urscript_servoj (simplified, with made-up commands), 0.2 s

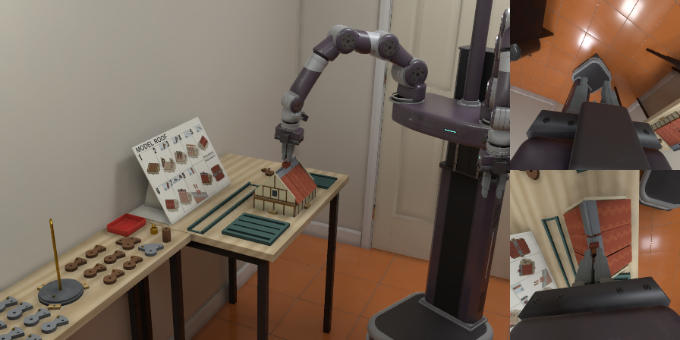R joints 19 50 18 79 -18 35 -29, 482 -378 188, -7 -16 -98, -42 90 -12, 8. L joints 30 14 35 108 0 25 13, 331 346 259, -3 -2 -100, 68 -73 -1, 28. Torso joints 860. Base. Camera 1823 1141 948, -57 -73 -37, -79 62 0
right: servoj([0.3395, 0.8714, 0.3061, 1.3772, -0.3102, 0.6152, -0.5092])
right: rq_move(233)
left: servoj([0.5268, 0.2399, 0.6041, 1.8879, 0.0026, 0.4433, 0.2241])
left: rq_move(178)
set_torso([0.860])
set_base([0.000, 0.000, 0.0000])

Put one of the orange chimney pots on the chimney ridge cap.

right: servoj([0.4004, 0.8730, 0.2920, 1.3865, -0.1236, 0.5922, -0.7240])
right: rq_move(255)
set_base([0.000, 0.000, -0.0001])
